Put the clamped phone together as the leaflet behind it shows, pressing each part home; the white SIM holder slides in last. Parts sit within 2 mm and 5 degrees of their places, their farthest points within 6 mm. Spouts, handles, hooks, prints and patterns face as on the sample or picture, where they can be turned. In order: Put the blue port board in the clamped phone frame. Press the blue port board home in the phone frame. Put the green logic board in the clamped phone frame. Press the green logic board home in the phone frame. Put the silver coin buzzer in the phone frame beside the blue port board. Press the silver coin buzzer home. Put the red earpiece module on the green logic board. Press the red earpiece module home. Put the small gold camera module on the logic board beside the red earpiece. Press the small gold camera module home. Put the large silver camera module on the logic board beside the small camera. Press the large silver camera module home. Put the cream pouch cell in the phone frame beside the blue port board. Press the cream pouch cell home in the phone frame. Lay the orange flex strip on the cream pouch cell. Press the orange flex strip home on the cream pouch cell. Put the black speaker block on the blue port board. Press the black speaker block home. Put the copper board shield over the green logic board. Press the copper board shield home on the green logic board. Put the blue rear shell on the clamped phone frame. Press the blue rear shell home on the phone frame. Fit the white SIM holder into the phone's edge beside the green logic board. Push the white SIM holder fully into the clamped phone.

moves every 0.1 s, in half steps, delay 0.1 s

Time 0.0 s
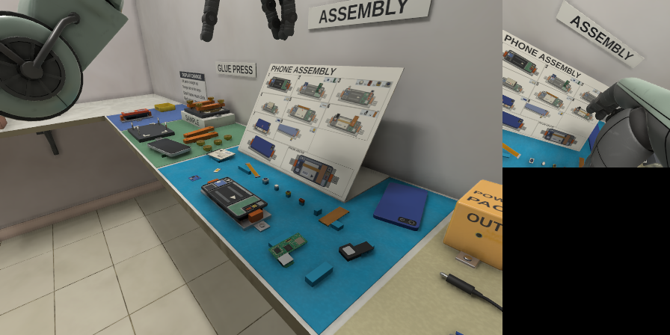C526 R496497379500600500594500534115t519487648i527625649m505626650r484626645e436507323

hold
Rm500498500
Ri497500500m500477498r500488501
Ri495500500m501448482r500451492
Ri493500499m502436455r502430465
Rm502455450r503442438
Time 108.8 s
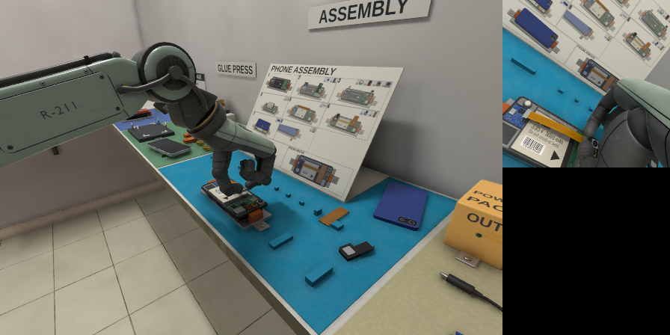C526 R493569358500600500585500552000t522542629i525568631m508554576r486551567e404518284

Rt500503498m500500502r500500502
Rm500500503r500499503
Rm500499503r500499503
R500502502m500499502r500499502
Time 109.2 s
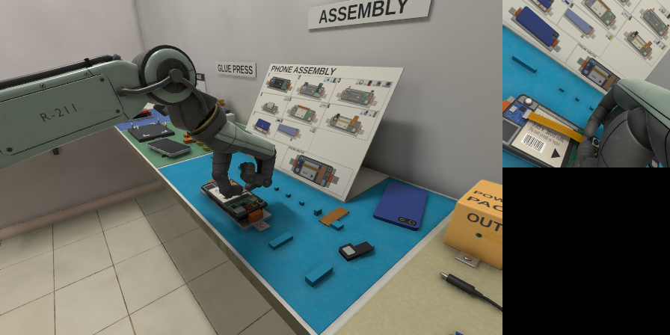C526 R493569358500600500585500552000t522542629i524568630m508553579r486551570e403518284

R500504502500502500500
R500510500
R500514500500502500500
R500514500
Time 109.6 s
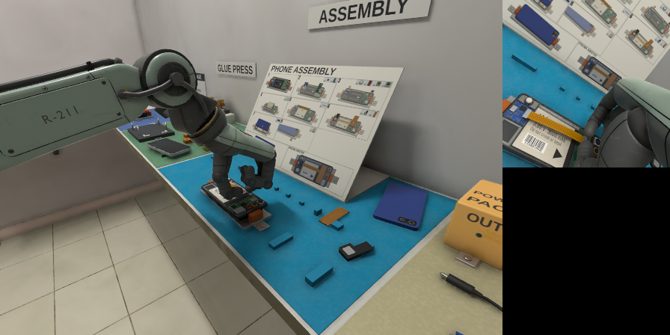C526 R493571358500600500586500551000t522542629i524568630m508553580r486550571e403518284

R500512500
R500508500
hold
hold
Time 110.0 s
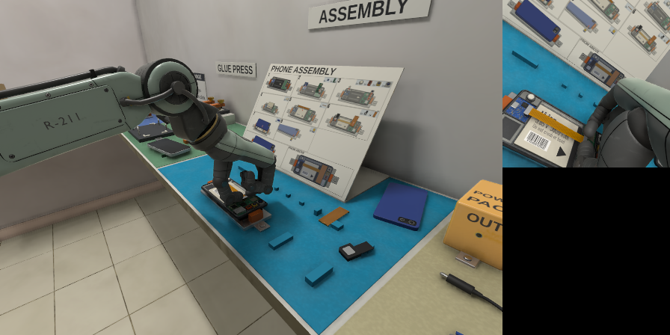C526 R493573358500600500586500551000t522542629i524568630m508553580r486550571e403518284

hold
Rt500502499i500499499
Rt500499500i500500501
Ri500501500
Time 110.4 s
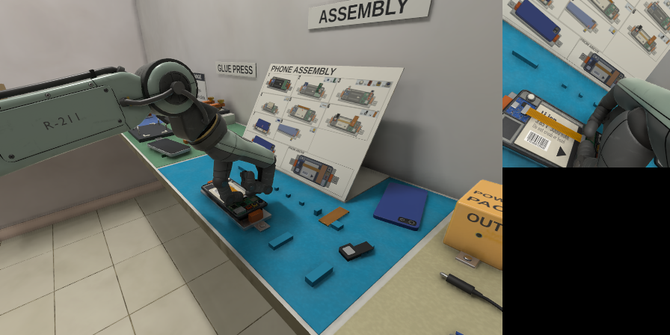C526 R493573358500600500586500551000t522542629i524568630m508553580r486550571e403518284

hold
Rt500497500i499505500m500499504r500499504
Rt500498500m500500507r500499506
Rm500500504r500499506
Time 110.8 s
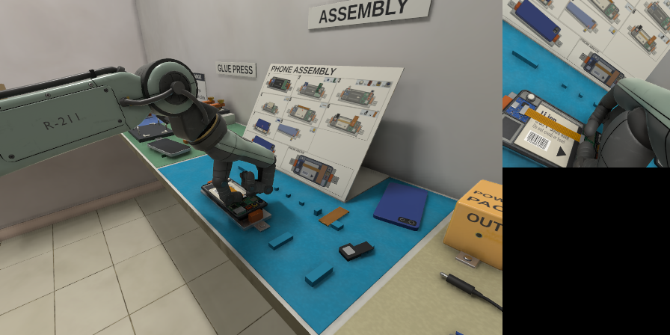C526 R493573358500600500586500551004t522539629i524572631m508552583r486549575e403518284

Rm500500503r500499504
R500498500m500500503r500500503
R500496500r500500502
R500492500m500500503
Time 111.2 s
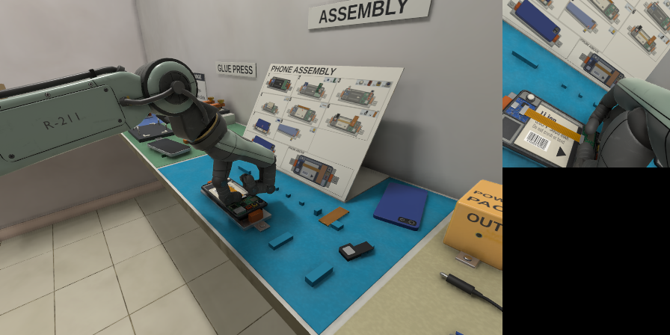C526 R493573358500600500586500551005t522539629i524574631m508552588r486549579e403518284

R498488498m500501502
R498490498
R498496498
hold
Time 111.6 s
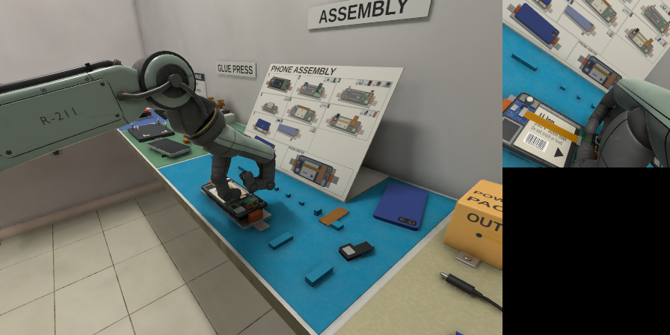C526 R493571358500600500586500551005t522539629i524574631m508553589r486549580e403518284

hold
hold
R495500505t500503500i500496500
R490500512500498500500t501505500i501495500
R484500522500496500500t500504500i501494500
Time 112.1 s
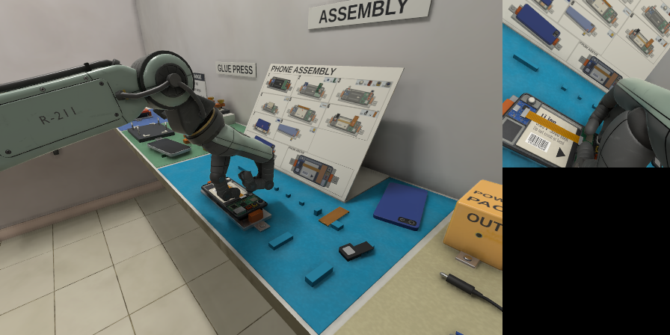C526 R492571359500600500586500551001t522541629i524571631m508553589r486549580e403518283

R480502529500496500500t500503500i501494500
R482506522t500503500i501494500
R490508512500498500500t500503500
R497508505t500504500
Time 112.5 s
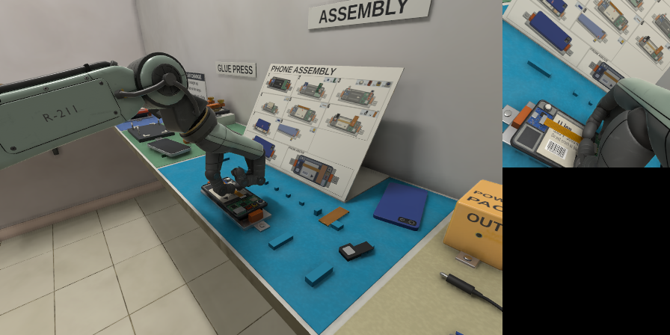C526 R488572364500600499585500553000t522545629i525564631m508553590r486549580e404518284

R498508502t500504500
R500506500t500504500
R500504498t500501498i500497498m500500499r500500499
R500504498t500501498m500500497r500500497
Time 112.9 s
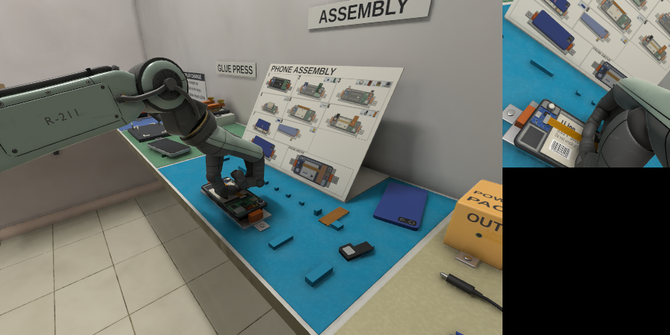C526 R488573364500600500585500553000t522548629i525563631m508553589r486549579e404518284

R502504498t501503498i501495498m500499496r500500496
R503502495500502500500t501506497i501494497m500500496r500500496
R505502495m500500496r500500497
R503502495500502500500m500500496r500500497
